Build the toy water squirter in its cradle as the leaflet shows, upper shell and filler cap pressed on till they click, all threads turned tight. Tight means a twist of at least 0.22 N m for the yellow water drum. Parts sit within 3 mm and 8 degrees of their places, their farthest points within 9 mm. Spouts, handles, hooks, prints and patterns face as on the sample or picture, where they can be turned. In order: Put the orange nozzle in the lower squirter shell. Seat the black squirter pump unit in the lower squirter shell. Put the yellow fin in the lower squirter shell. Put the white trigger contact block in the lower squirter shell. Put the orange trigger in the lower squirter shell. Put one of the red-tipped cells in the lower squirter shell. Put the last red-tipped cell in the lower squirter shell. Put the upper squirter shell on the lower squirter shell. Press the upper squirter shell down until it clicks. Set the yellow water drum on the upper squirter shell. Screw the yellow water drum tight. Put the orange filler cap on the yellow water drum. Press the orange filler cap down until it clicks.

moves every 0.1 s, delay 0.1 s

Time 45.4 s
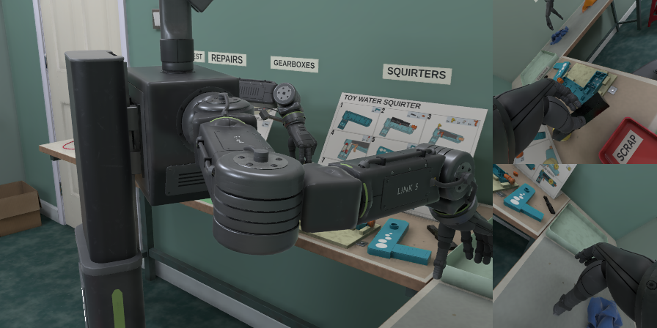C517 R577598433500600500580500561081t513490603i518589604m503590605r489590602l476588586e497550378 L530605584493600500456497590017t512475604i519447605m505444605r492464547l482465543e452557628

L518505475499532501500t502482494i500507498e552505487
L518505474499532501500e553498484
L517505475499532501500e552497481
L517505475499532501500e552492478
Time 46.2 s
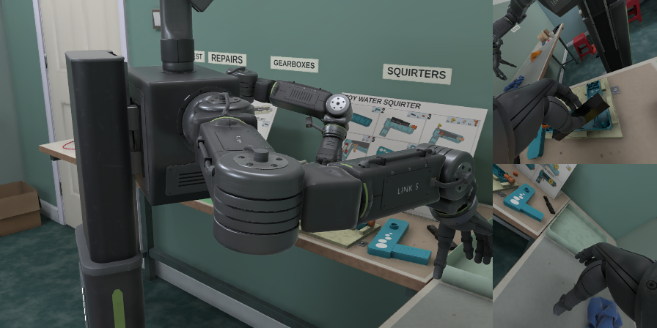C517 R577598433500600500580500561081t513490603i518589604m503590605r489590602l476588586e497550378 L543609566490599504534500594017t512475604i520447605m506444605r492464547l482465543e489553615

L511504485499529500500e546454450
L510507487500523500500e537470454
L510511489500515500500e528485461
L507515491500508500500e518503476
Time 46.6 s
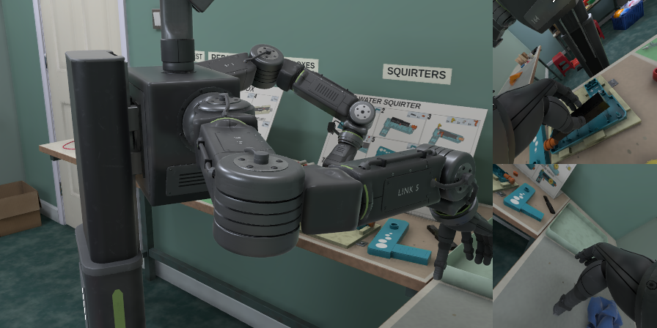C517 R577599433500600500580500561081t513490603i518589604m503590605r489590602l476588586e497551378 L548611560491599506563501578017t512475604i520447605m506444605r492464547l482465543e505538599

L503515495
L500512498
L499508500
hold
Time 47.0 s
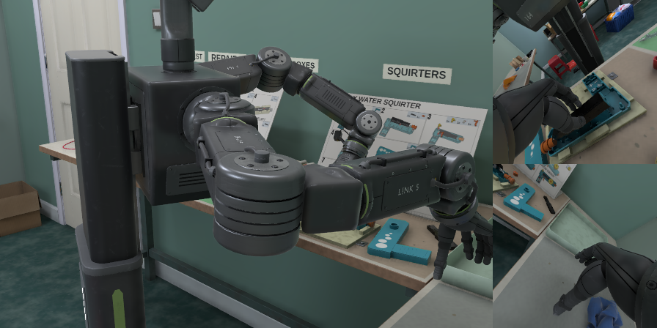C517 R577599433500600500580500561081t513490603i518589604m503590605r489590602l476588586e497550378 L549617558491599506566502575017t512475604i520447605m506444605r492464547l482465543e510539593

hold
Lt503482494m499514493
hold
hold
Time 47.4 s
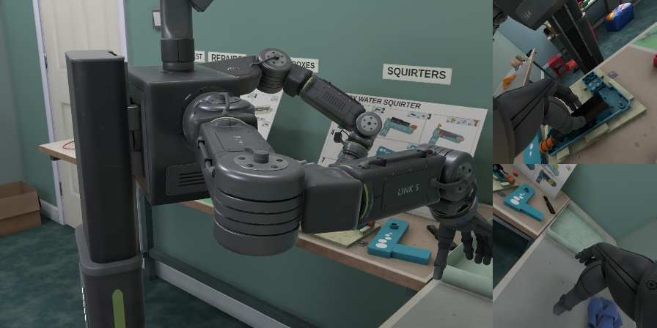C517 R577599433500600500580500561081t513490603i518589604m503590605r489590602l476588586e497550378 L550617558491599506566501575017t512475604i520447605m506444605r492464547l482465543e510540593

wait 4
L498499501
hold
hold
hold
L498501501501500501500
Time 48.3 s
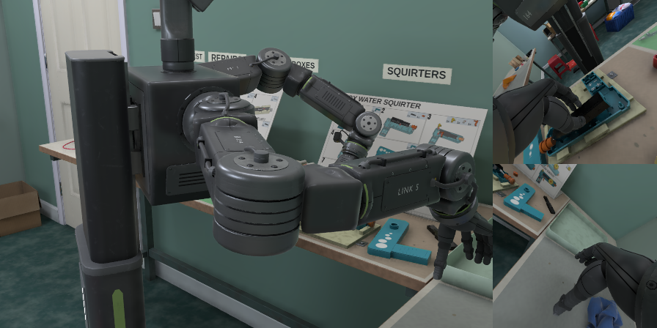C517 R577599433500600500580500561081t513490603i518589604m503590605r489590602l476588586e497550378 L549617558491599506566501575017t512475604i520447605m506444605r492464547l482465543e510540593

L498503501501499502500
L497504501502499502500
L497503501502499502500e504500494
L498502501501499502500
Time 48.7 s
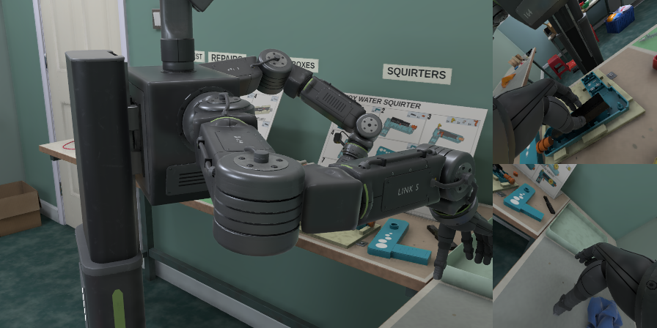C517 R577599433500600500580500561081t513490603i518589604m503590605r489590602l476588586e497550378 L549618559489599508566501575017t512475604i520447605m506444605r492464547l482465543e510541592

Lt503481494i499506498m499517492
Lt500491496i499504499m500501501
Lt498511504i501496502m501492506r500502508l500502507
Lt498508503i500497501m501492505
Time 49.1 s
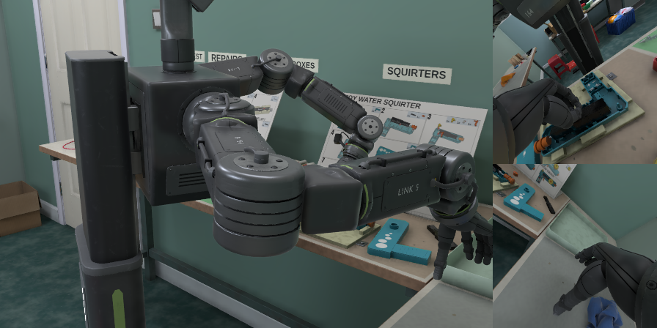C517 R577599433500600500580500561081t513490603i518589604m503590605r489590602l476588586e497550378 L549619559487599508565502576000t515460600i519452603m505457600r492464547l482465543e511541591

Lt499499501i500502500m500499502r500501505l501501504
Lt500503501i500499500m500499501r500500503l501500502
Lt501494498i500503499m500503499r500500499l501500500
Lt499511502i501494501m500494501r500500501l500500501
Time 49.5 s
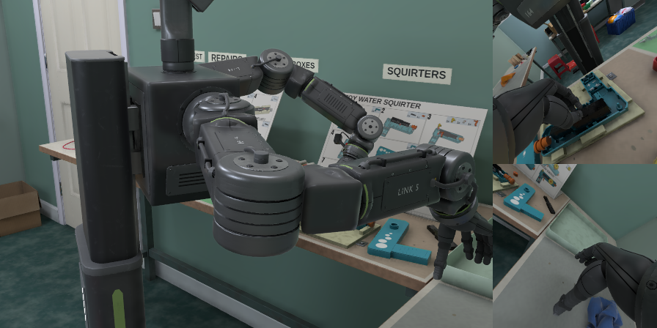C517 R577599433500600500580500561081t513490603i518589604m503590605r489590602l476588586e497550378 L549619559487599508565502576001t513465602i519451604m505452604r492466555l482467549e511541591

L498495501499500498500t499516502i501490501m500488501r500500501l500500501
L498491501497500495500t499521502i500484501m500483501e493497511
L498485501495500493500m500488501e487496518
L497483501494500491500
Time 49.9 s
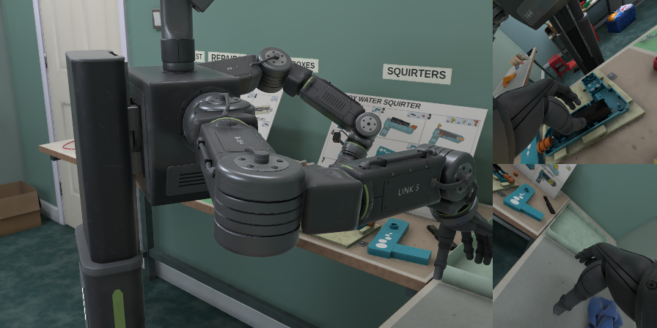C517 R577599433500600500580500561081t513490603i518589604m503590605r489590602l476588586e497550378 L549617559491599506565501576029t512481604i520439605m505439605r492466555l482467550e510540593

L498484501495500492500
L498488501496500494500
hold
hold
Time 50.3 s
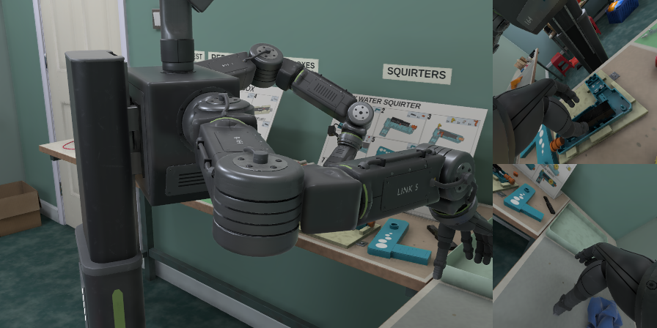C517 R577598433500600500580500561081t513490603i518589604m503590605r489590602l476588586e497551378 L549612559499600501565500576038t512486604i520435605m505436605r492466555l482467550e505537599

hold
hold
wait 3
L494504505497500502500
L490509509495500504500
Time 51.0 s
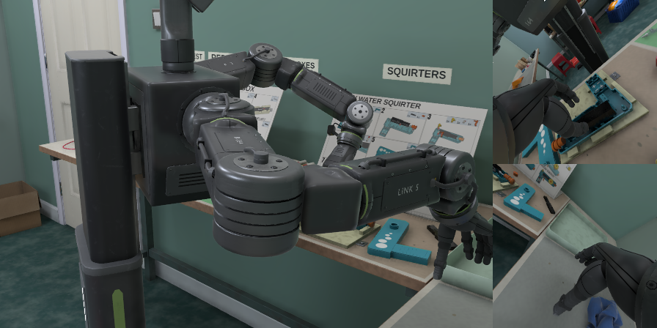C517 R577599433500600500580500561081t513490603i518589604m503590605r489590602l476588586e497551378 L548612559499600499565501576038t512486604i520435605m505436605r492466555l482467550e504538600

L485515514492500507500
L484518515490499508500e497517506
L486519513492500507500e500512501
L491517508495500504500e502508498
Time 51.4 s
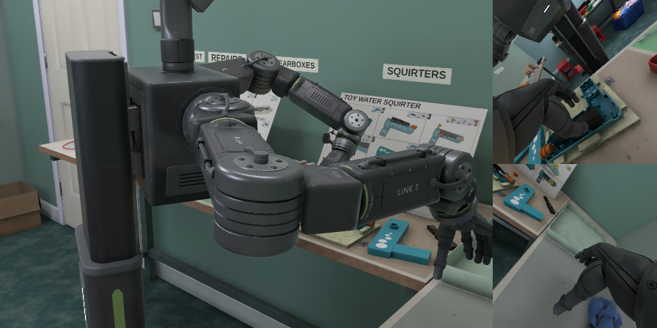C517 R577599433500600500580500561081t513490603i518589604m503590605r489590602l476588586e497551378 L544617563492599490564513576038t512486604i520435605m505436605r492466555l482467550e503542602

L495514503
L496510500
Le500507501
L497501499
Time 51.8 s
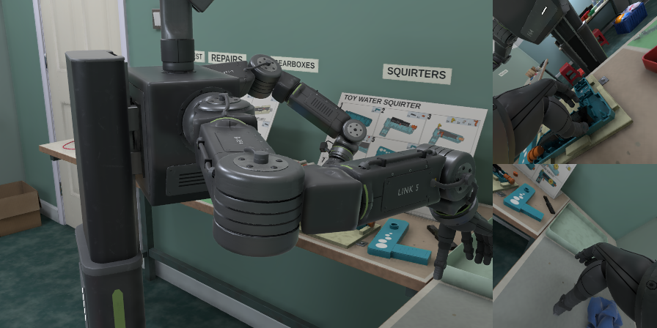C517 R577599433500600500580500561081t513490603i518589604m503590605r489590602l476588586e497551378 L542622564489599487564517575038t512486604i520435605m505436605r492466555l482467550e503545602

L497500498
L496500498
hold
hold
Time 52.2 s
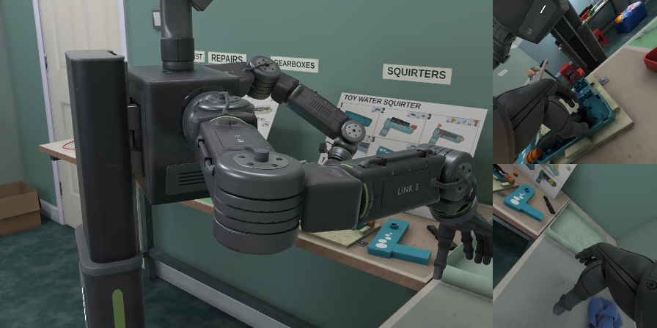C517 R577599433500600500580500561081t513490603i518589604m503590605r489590602l476588586e497550378 L541622563489599487564517575039t512487604i520435605m505436605r492466555l482467550e503546603

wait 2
L499498501t501499501
L500495501
L501489500
L503482498501500498500t500499500
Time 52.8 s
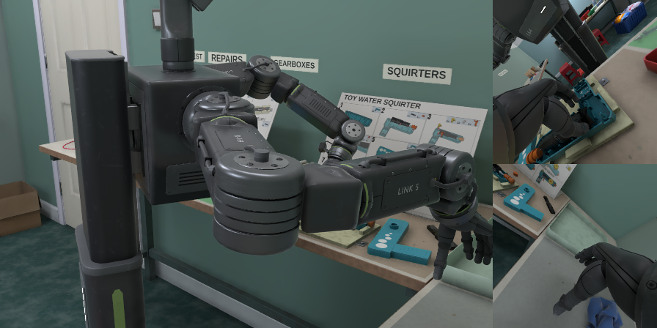C517 R577599433500600500580500561081t513490603i518589604m503590605r489590602l476588586e497550378 L541621563489599487564517575039t513487605i520435605m505436605r492466555l482467550e503545603

L509479493505500495500
L515478489509500492500e504486494
L515483488510500492500e505487492
L512487490508500494500e504488492
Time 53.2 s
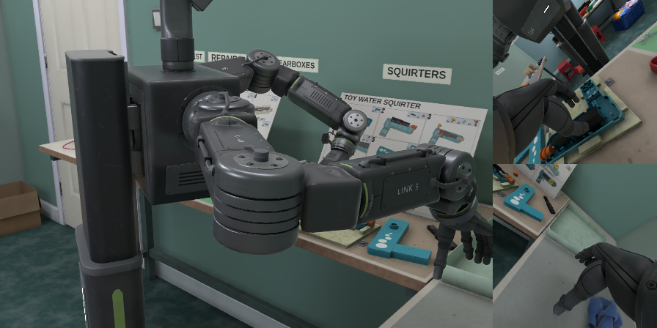C517 R577599433500600500580500561081t513490603i518589604m503590605r489590602l476588586e497550378 L545615561494600492565510576038t513486605i520435605m505436605r492466555l482467550e503541602

L506492494504500496500
L503495497502500498500
hold
hold
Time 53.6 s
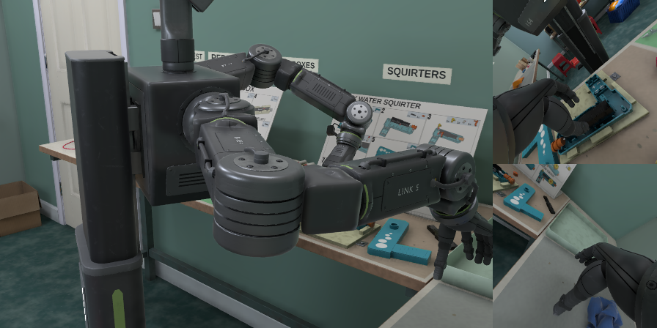C517 R577599433500600500580500561081t513490603i518589604m503590605r489590602l476588586e497551378 L548612559500600500565501576038t513486605i520435605m505436605r492466555l482467550e504538600

hold
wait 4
L496501495
L493501488
L489502478
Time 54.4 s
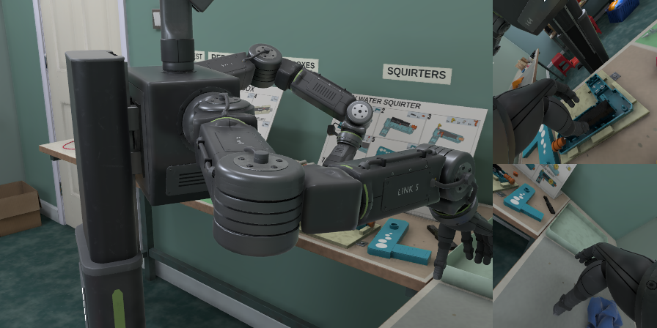C517 R577599433500600500580500561081t513490603i518589604m503590605r489590602l476588586e497551378 L548612558500600500565500576038t513486605i520435605m505436605r492466555l482467550e504538600

L487502472
L485503468
L485503469e503504497
L487502475e503507498
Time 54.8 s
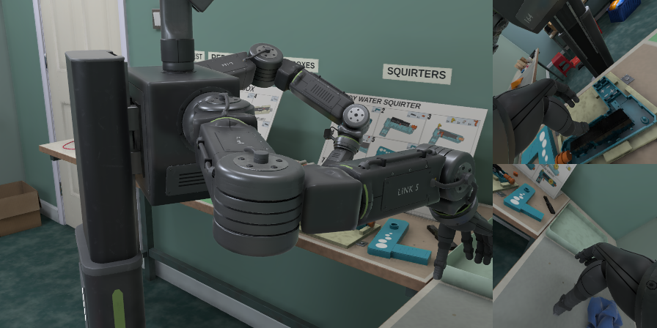C517 R577599433500600500580500561081t513490603i518589604m503590605r489590602l476588586e497551378 L545613549500600500565500576038t513486605i520435605m505436605r492466555l482467550e505537599

L490502483e502506499
L494501490e502503498
L497500495
L498500498
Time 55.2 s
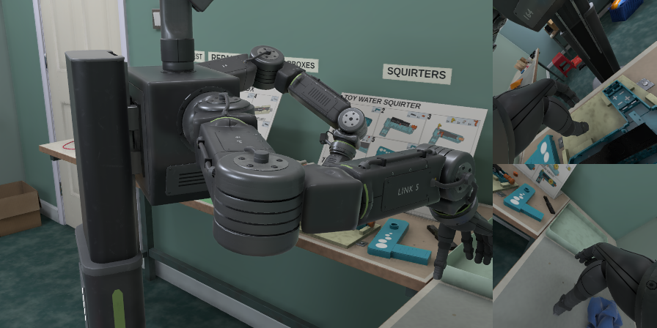C517 R577599433500600500580500561081t513490603i518589604m503590605r489590602l476588586e497550378 L541614542500600500565500576038t513486605i520435605m505436605r492466555l482467550e506539598

hold
hold
hold
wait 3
L503500507498500501500
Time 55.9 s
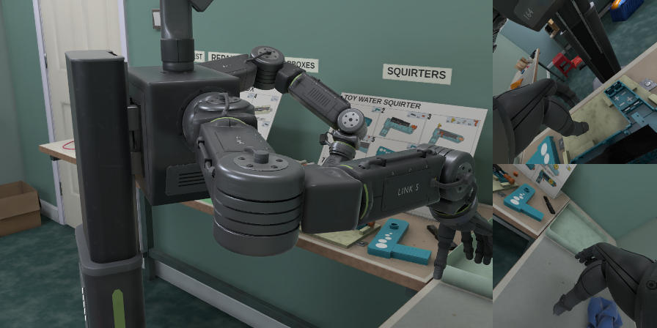C517 R577599433500600500580500561081t513490603i518589604m503590605r489590602l476588586e497550378 L541614541500600500565500576038t513486605i520435605m505436605r492466555l482467550e506539598

L508501515496500503500
L515503525494500505500
L519505531492500507500e503517497
L519507531492500507500e510507487
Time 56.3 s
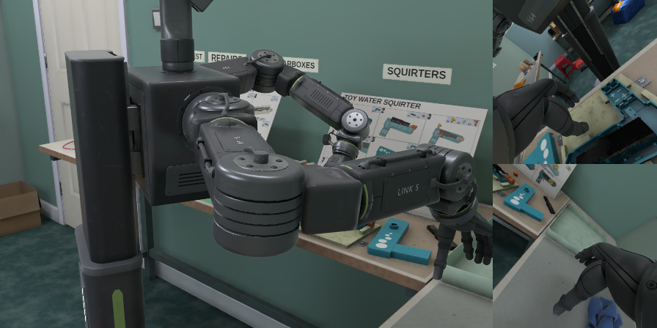C517 R577599433500600500580500561081t513490603i518589604m503590605r489590602l476588586e497550378 L544614545496600496565505576038t513486605i520435605m505436605r492466555l482467550e506542599

L515509526493500505500e517489474
L510510517e516488475
L506511510e512496482
L502512504500500500500e506506491
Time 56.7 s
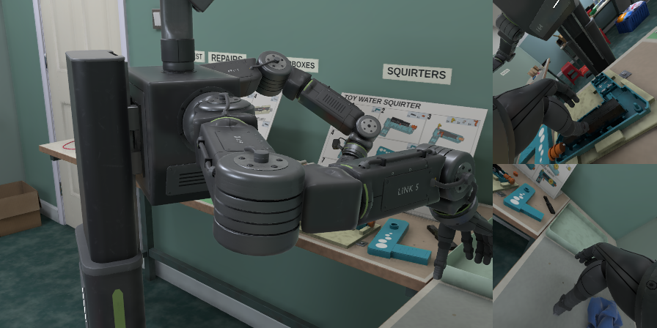C517 R577599433500600500580500561081t513490603i518589604m503590605r489590602l476588586e497551378 L549617554489599487564517575038t513486605i520435605m505436605r492466555l482467550e510541593

L500513502e504509494
L499509500e501508498
L498504499e499505501
L497501498e498506504
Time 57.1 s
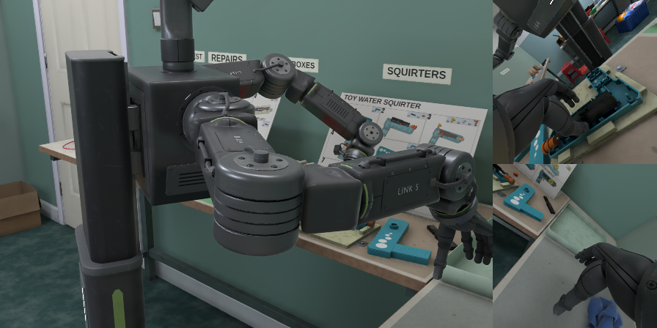C517 R577599433500600500580500561081t513490603i518589604m503590605r489590602l476588586e497550378 L550622555489599487564517575038t513486605i520435605m505436605r492466555l482467550e512544590

L496500498
L496500498
Le498504503
L497499499
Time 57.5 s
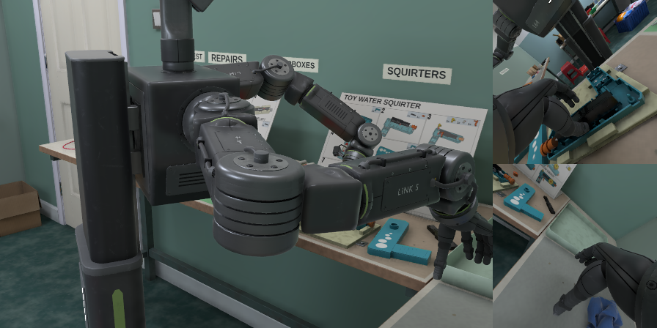C517 R577599433500600500580500561081t513490603i518589604m503590605r489590602l476588586e497550378 L550622555489599487564517575039t512487605i520435605m505436605r492466555l482467550e511545592

hold
Lt500498499
hold
L500500501
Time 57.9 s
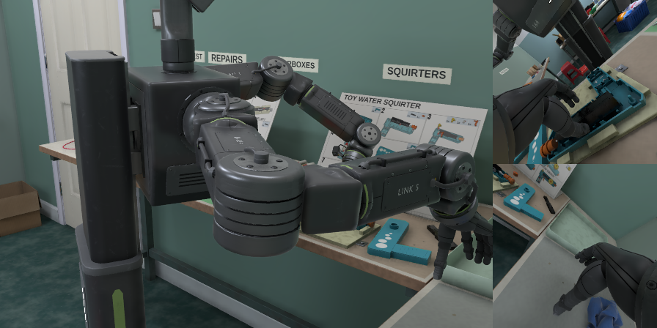C517 R577599433500600500580500561081t513490603i518589604m503590605r489590602l476588586e497551378 L549622554489599487564517575040t512488605i520435605m505436605r492466555l482467550e510545592

L501499502t501497500
L501499503e504496493
L501499504t501497500e504495493
L501498503e504493492
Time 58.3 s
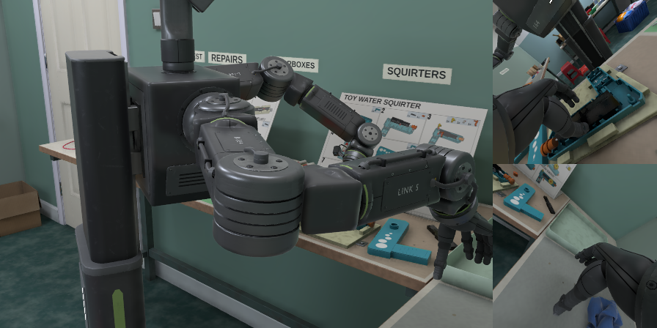C517 R577599433500600500580500561081t513490603i518589604m503590605r489590602l476588586e497551378 L550622555489599487564517575038t513486604i520435605m505436605r492466555l482467550e511545592

L500496502t500501500
L499489501500499499500
L497482499
L492481491503500498500e493485508
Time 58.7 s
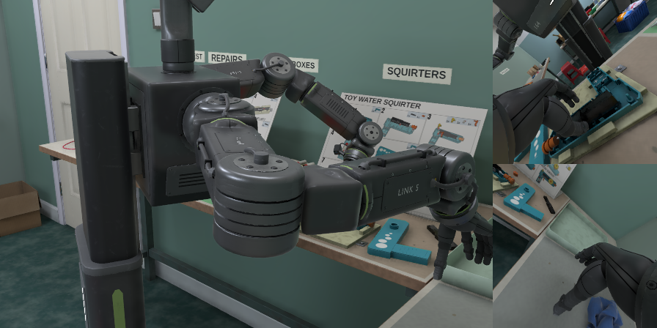C517 R577599433500600500580500561081t513490603i518589604m503590605r489590602l476588586e497551378 L550620555489599487564517575038t513485604i520435605m505436605r492466555l482467550e511542590

L485484480505501496500e491484510
L480489471508500494500e490485511
L477492468508500493500e491489510
L480495473506500494500e494494507
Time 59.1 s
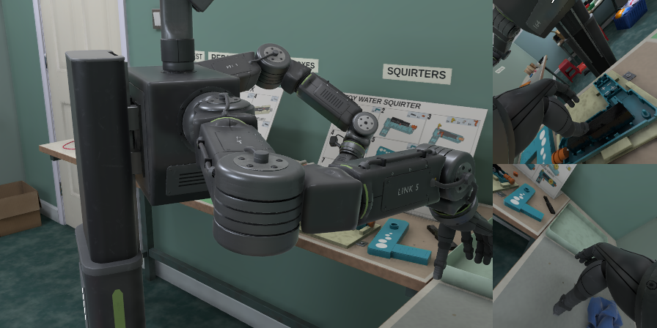C517 R577599433500600500580500561081t513490603i518589604m503590605r489590602l476588586e497550378 L547615550494600493565510576038t513486604i520435605m505436605r492466555l482467550e508537594

L485497480504500496500e497497503
L491498489502500498500e499501502
L495498494501500499500e499502502
Le500503501
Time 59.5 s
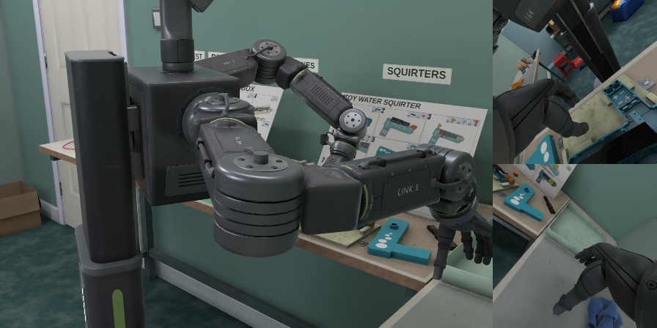C517 R577599433500600500580500561081t513490603i518589604m503590605r489590602l476588586e497551378 L541614542499600499565501576038t513486604i520435605m505436605r492466555l482467550e507535596

L498499499
hold
hold
hold
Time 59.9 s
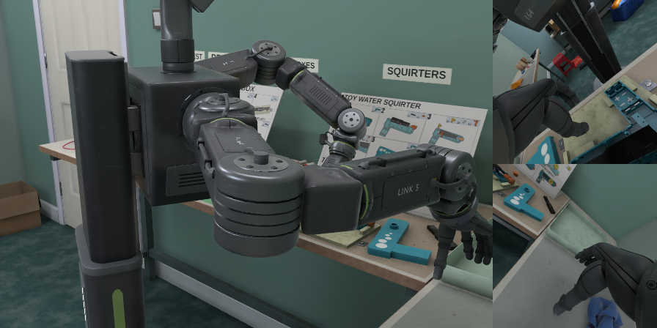C517 R577599433500600500580500561081t513490603i518589604m503590605r489590602l476588586e497551378 L541613541500600500565501576038t513486604i520435605m505436605r492466555l482467550e507535596

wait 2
L503502503503501497500t500495500i500504500m500505500
L508504506505501495500e502502498
L515506510508502492500i500504500m500506500e503506498
L520508513510502490500t500496500i500504500m500504500e504508497
L523510515512503489500i500504500e505508495
